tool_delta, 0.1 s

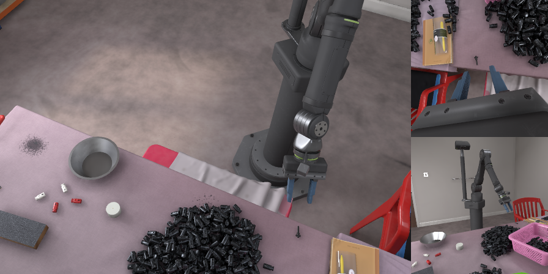R 286 971 457, -3 83 -56, -100 2 8, 46. Camera 1084, 2 83 56, 100 -2 0

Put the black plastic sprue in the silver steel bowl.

R508480540501495495500
